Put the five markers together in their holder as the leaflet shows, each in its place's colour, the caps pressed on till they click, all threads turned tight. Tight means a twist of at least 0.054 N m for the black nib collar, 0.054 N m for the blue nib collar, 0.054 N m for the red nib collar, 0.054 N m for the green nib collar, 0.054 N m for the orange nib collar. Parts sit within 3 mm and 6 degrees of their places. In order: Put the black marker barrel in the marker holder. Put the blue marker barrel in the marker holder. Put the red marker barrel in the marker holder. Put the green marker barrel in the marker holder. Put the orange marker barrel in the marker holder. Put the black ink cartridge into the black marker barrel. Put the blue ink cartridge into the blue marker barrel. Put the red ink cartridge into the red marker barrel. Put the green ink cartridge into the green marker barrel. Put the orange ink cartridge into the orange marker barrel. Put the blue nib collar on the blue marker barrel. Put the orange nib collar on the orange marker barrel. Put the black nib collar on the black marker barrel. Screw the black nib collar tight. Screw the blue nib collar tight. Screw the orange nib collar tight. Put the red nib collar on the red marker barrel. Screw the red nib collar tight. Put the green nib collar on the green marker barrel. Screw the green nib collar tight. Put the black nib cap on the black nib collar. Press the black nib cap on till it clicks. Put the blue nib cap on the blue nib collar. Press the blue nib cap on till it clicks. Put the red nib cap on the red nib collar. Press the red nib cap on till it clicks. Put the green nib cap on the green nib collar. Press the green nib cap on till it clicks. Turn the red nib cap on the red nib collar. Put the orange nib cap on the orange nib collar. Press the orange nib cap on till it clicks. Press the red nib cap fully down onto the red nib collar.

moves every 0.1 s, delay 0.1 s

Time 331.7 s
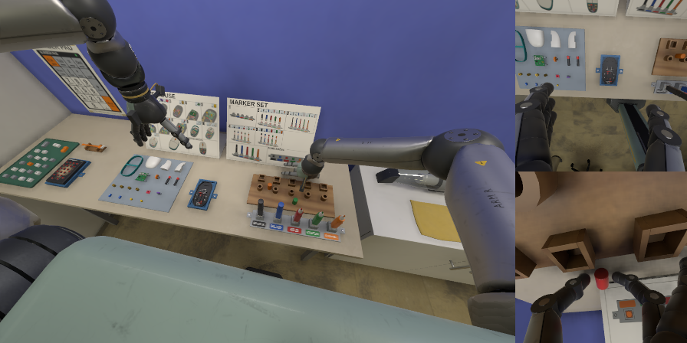C555 R555672370514589544405500530030t500475645i523602629m500523647r477602629e594561303 L429594347500600500598500479126t500576645i523426647m500426647r477426647e379513293

R501500499
Rt500501500m500498500
Rt500505500m500495500
hold
Rt500505500m500495500
Rt500505500m500495500
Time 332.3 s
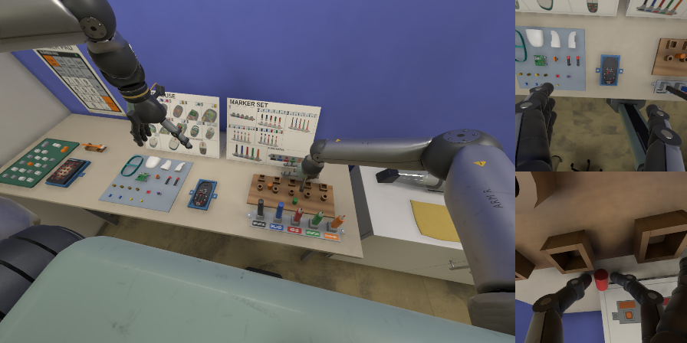C555 R555672370514589544405500530024t500478645i523602629m500520647r477602629e594561303 L429594347500600500598500479126t500576645i523426647m500426647r477426647e379513293

Rt500505500m500495500
Rt500502500m500499500
Rt500503499i500499501m500494498r500499501
Rt500507497i500496504m500488495r500495504
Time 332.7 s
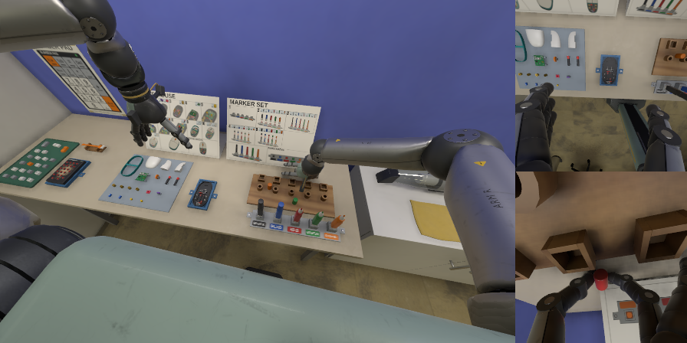C555 R555672370514589544405500530018t500481645i523602629m500517647r477602629e594561303 L429594347500600500598500479126t500576645i523426647m500426647r477426647e379513293

Rt500510496i500494505m500484493r500494505
Ri500494505r500494505
Ri500494505m500487495r500494505
Rt500505499i500494505m500492498r500493505
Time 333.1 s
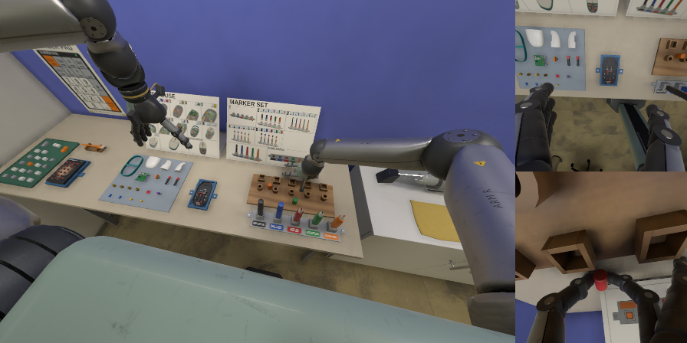C555 R555672370514589544405500530015t500482644i523597634m500515646r477597634e594561303 L429594347500600500598500479126t500576645i523426647m500426647r477426647e379513293

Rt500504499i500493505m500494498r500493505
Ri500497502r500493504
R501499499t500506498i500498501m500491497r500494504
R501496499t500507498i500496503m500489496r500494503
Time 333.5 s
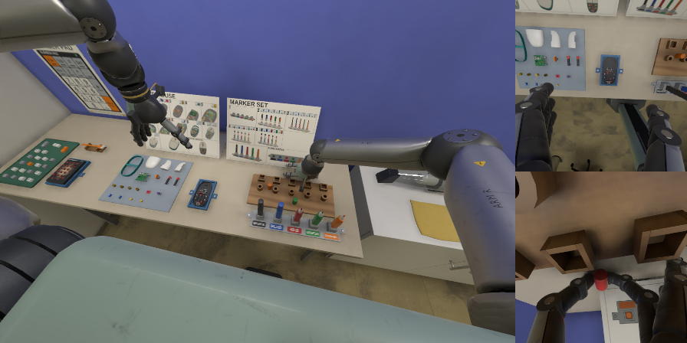C555 R555672370514589544405500530016t500482645i523592638m500516646r477589639e594561303 L429594347500600500598500479126t500576645i523426647m500426647r477426647e379513293

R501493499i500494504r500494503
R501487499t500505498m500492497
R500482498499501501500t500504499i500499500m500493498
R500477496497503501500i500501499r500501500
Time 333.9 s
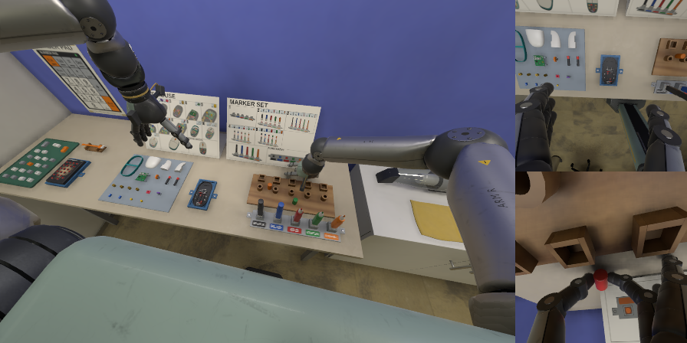C555 R555669370514589544405500530015t500482645i523587641m500515646r477582643e595559303 L429594347500600500598500479126t500576645i523426647m500426647r477426647e379513293

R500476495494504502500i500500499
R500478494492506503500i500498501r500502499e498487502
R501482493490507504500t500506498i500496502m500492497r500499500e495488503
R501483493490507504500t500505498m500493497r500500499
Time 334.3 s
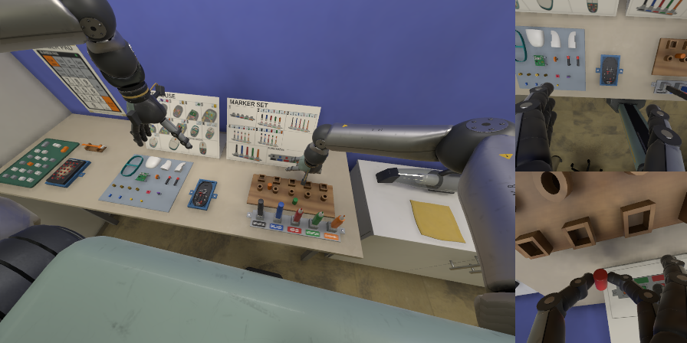C555 R555660368513592536406500535016t500482645i523587641m500515646r477583643e596554303 L429594347500600500598500479126t500576645i523426647m500426647r477426647e379513293

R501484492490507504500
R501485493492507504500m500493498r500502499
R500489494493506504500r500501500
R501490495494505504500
